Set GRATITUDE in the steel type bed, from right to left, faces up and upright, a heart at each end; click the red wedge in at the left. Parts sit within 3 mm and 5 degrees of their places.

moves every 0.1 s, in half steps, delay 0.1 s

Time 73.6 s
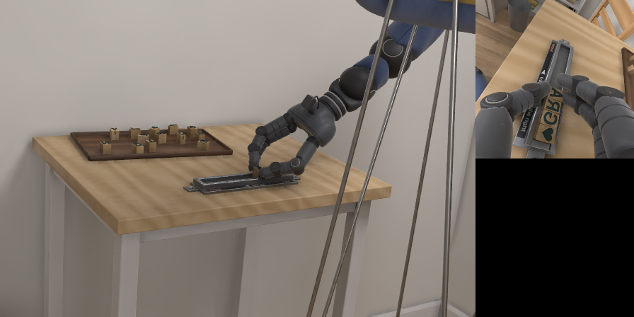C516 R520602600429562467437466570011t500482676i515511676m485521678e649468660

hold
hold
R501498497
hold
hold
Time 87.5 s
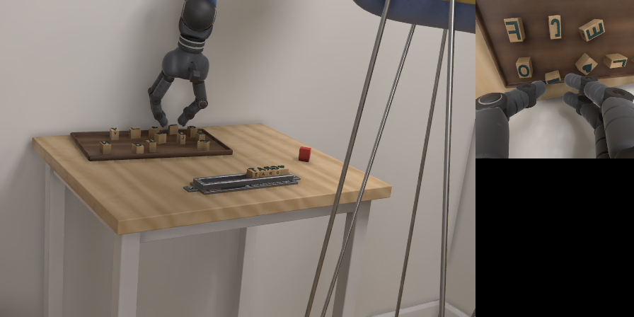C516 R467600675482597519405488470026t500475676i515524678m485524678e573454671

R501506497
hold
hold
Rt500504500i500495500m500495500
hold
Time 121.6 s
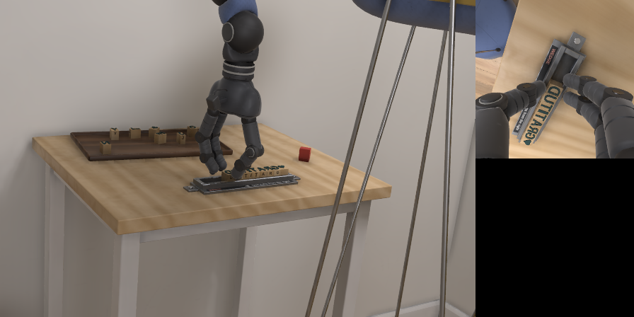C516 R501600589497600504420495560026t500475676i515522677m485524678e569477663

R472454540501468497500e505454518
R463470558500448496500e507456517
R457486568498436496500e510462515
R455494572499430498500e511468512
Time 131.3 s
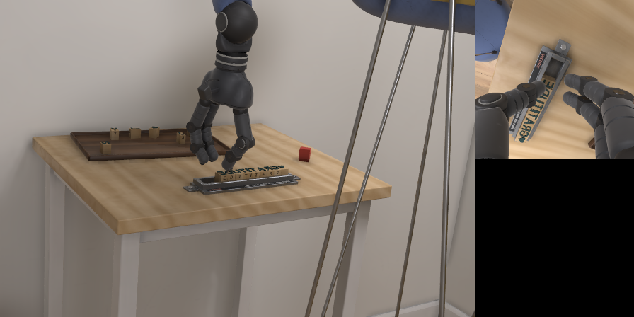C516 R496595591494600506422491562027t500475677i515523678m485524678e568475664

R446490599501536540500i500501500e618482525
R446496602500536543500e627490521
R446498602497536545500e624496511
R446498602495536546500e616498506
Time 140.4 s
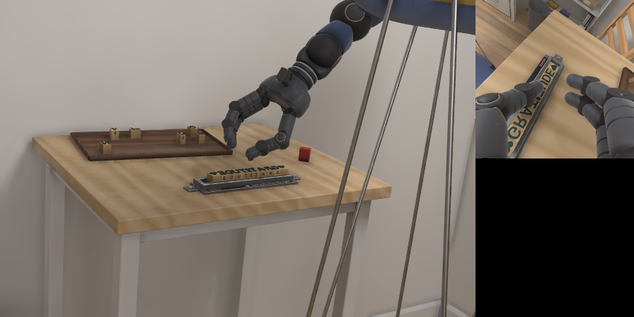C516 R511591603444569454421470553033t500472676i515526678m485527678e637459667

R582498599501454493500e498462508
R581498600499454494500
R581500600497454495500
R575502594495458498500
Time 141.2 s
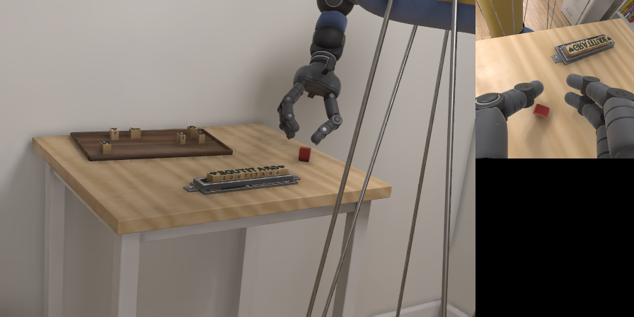C516 R545593642480569431403474501033t500472676i515526678m485527678e634450670

hold
R502498499
hold
hold
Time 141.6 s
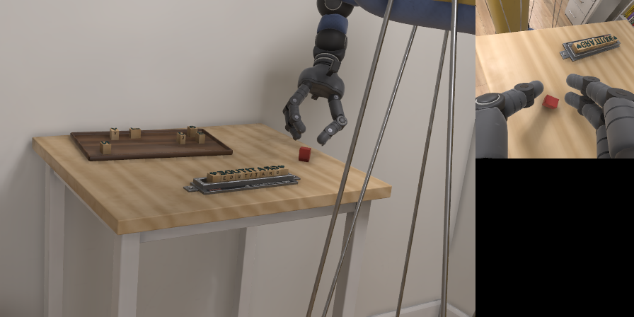C516 R547594645482569430403474499033t500472676i515526678m485527678e632450670

R498506501502502499500
R499514503502506499500
R499522503500508500500
R500526500500508500500
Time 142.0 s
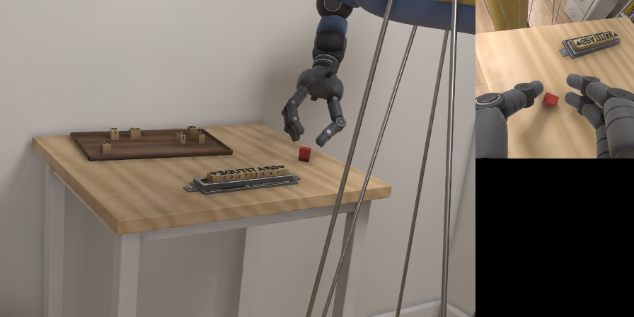C516 R547596645481569431403474501033t500472676i515526678m485527678e632451670

R502526499500506500500
R501518497
R501508497
hold
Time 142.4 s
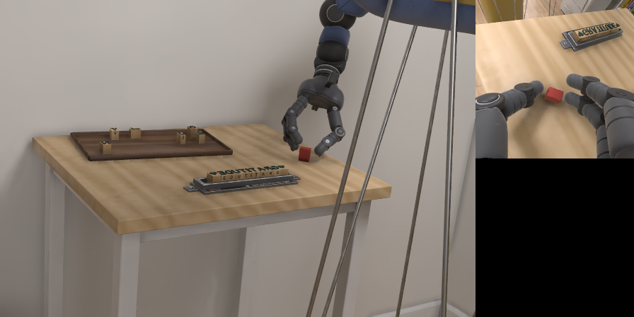C516 R547601646478569431403475505033t500472676i515526678m485527678e631454670

hold
hold
Rt500505500i500496500m500496500
hold
Rm500496500
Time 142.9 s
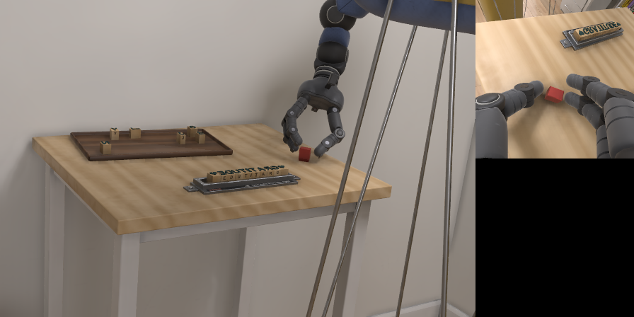C516 R547602646478569431403474505031t500472676i515526678m485526678e631454670

Rt500505500i500496500m500496500
Rt500505500i500496500m500496500
Ri500496500m500496500
Rt500499500i500496500m500501500
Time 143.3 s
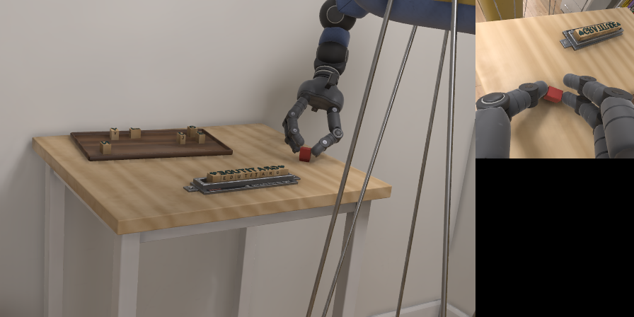C516 R547602646478569431403474505020t500479676i515521678m485521678e631454670

Rt500499500i500496501
Ri500496501
Ri500495500
Rt500505498i500497498m500496499
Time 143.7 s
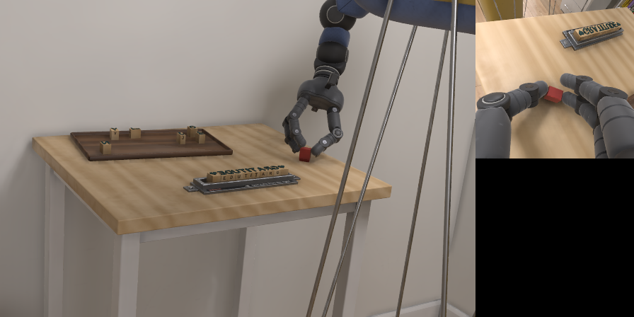C516 R547602646478569431403474505019t500478677i515516678m485522678e631454670

Rt500514495i500491496m500489497
Rt500502500i500499500m500499500
Rt500505498i500496499m500494498
Rt500512495i500492497m500486495
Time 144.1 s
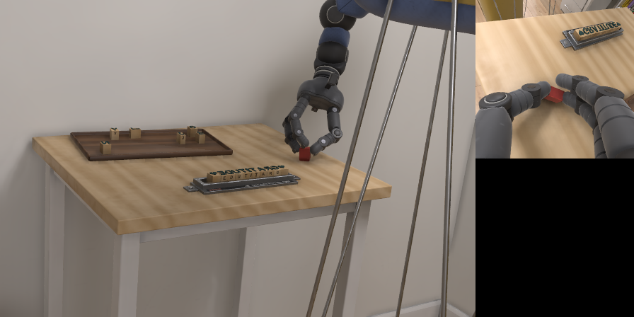C516 R547602646478569431403474505011t500482675i515510676m485522678e631454670

Rt500520491i500486494m500481493
Rt500518492m500481493
Rt500517492i500492497m500479492
R500490496m500477492
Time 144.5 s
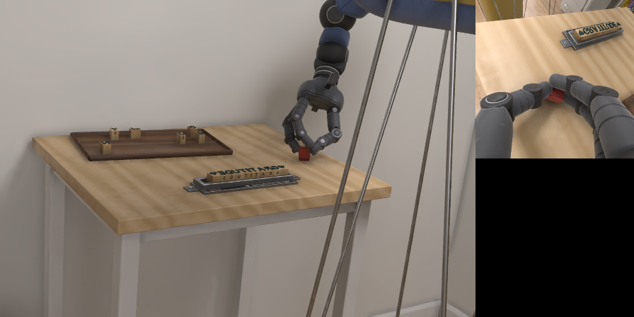C516 R547602646478569431403474505004t500485675i515500672m485523678e631454670

R500480496m500477491
R495462491502502499500
R487442480500504500500
R467442456500512500500
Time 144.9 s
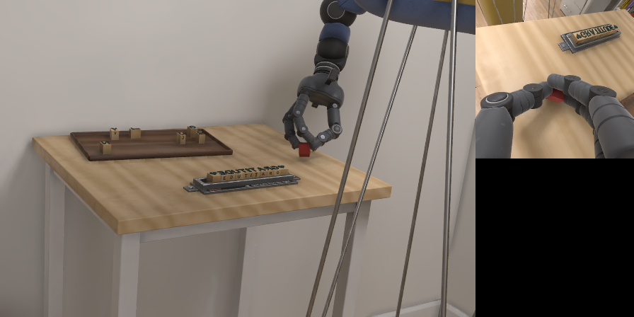C516 R546598645478569432403475505003t500485674i515498672m485523678e633452669

R445460427500524500500
R430480408500532500500e528498492
R425490402500538500500e515508494
R423496403499538503500e504518495
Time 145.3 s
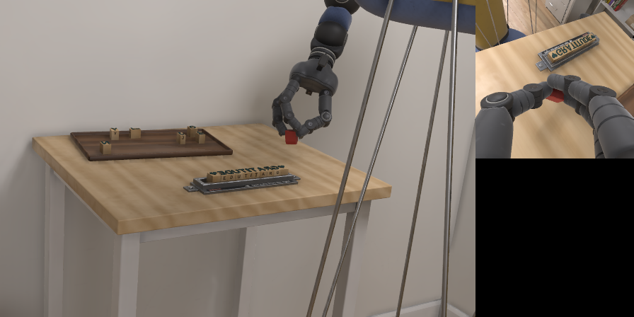C516 R535589632468570436405475520003t500485674i515498672m485523678e640449668

R425498402499538503500
R424500400501540502500
R424498400501540502500
R424500400501540502500
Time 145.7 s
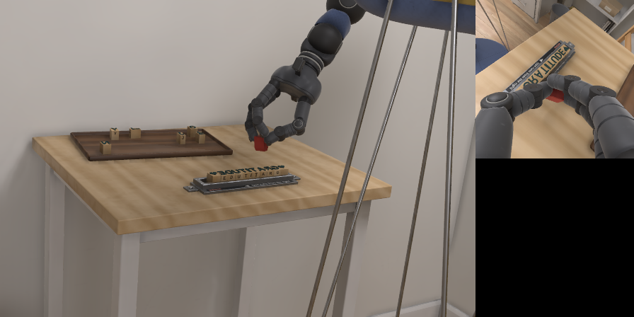C516 R517589613452570447414475545003t500485674i515498672m485523678e640454667

R424502400501540502500e456552499
R429506409499534503500t500516494m500476491
R437510420499526503500
R456514439501518502500
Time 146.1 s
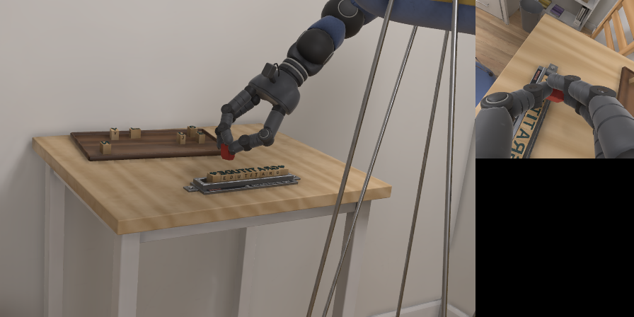C516 R500590593439569462430475566003t500485675i515498672m485523678e630465667

R471510459i500496499m500475490
R486508478
R493502490
hold
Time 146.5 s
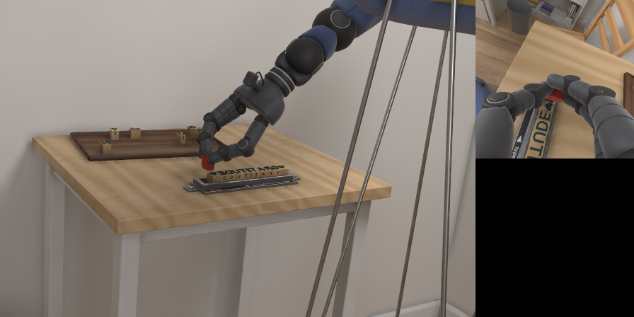C516 R493593585436569467435475572003t500485675i515498673m485523678e624473666

hold
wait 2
R502504495503500501500
R503508494508500502500
R502514492514500504500
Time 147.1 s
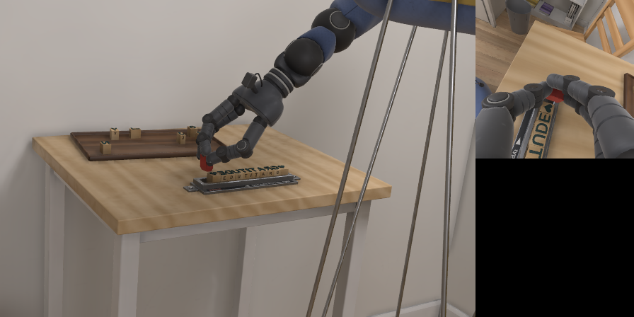C516 R493593584436569467435474572002t500485675i515498673m485523678e623474666

R502518492517500507500t500515494i500498499
R503520494512500505500e494514494
R501518497
R499514498m500476491
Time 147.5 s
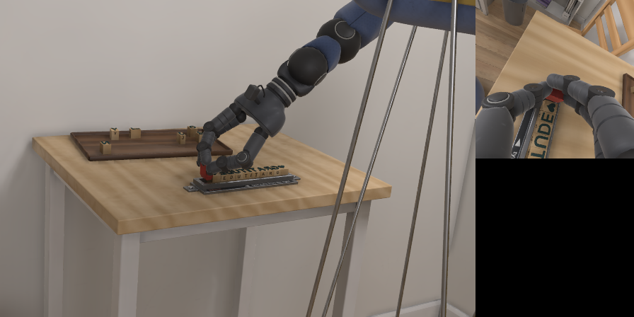C516 R493597583434570474436465569003t500485676i515498673m485522678e622477664

R501512497t500514494
Ri500499499m500477491
hold
hold
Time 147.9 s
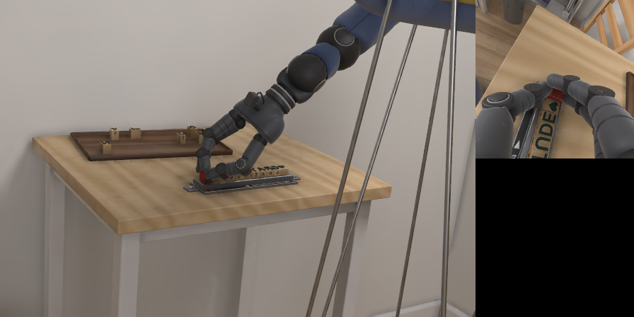C516 R493600584433570474436465569003t500485676i515498673m485522678e621479664

Rt500507497m500488496
Rt500499500i500499500m500499500
Rt500498500i500501500m500501500
Rt500498500i500503500m500503500
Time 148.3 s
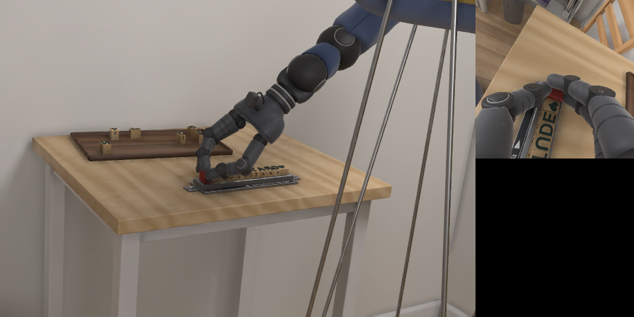C516 R493600584433570474436465569004t500484676i515498673m485523679e621479664

Rt500497500i500505501m500504500
Rt500492500i500515503m500507500
Rt500489500i500523504m500508499
Rt500492500i500522503m500504499
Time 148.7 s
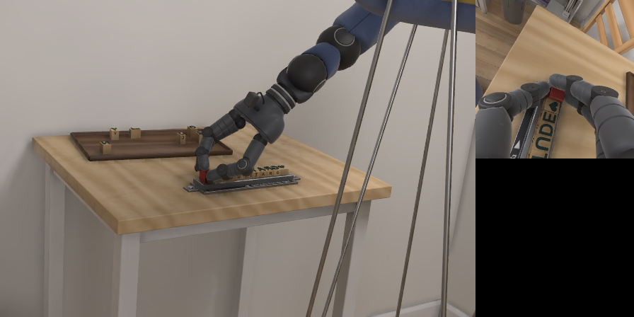C516 R493600584433570474436465569014t500479676i515504674m485527679e621479664

Ri500515502m500499499
Ri500508501m500496500
Ri500504501
hold
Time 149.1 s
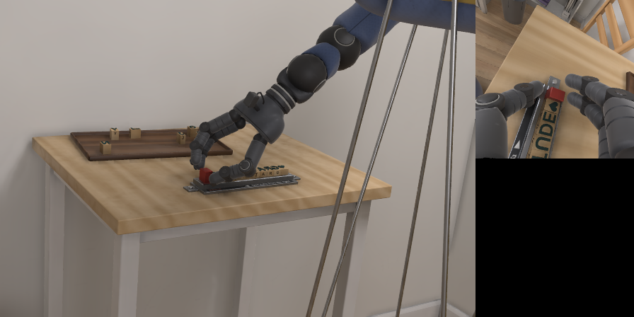C516 R493600584433570474436465569034t500472676i515525677m485530678e621479664

R500498500
R498496501
R498492501
R499486498
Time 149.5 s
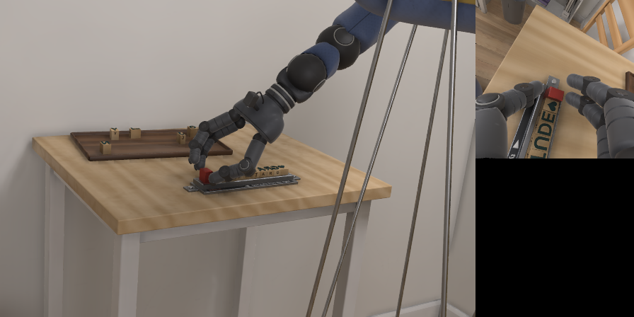C516 R493600584433570474436465569033t500471676i515527678m485528678e621479664

R501486497
hold
hold
hold
R501484497
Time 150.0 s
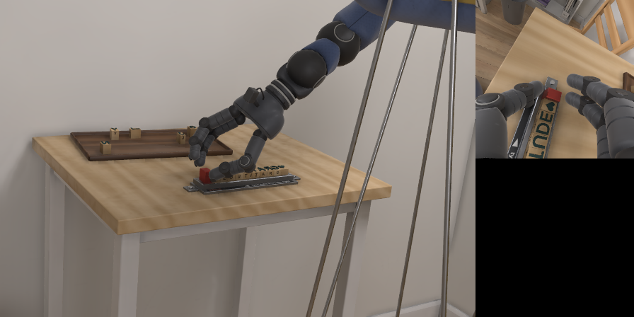C516 R493598584433570474436465569033t500471676i515527678m485528678e622478664

R500470500
R492470511
R485480524
R483490527
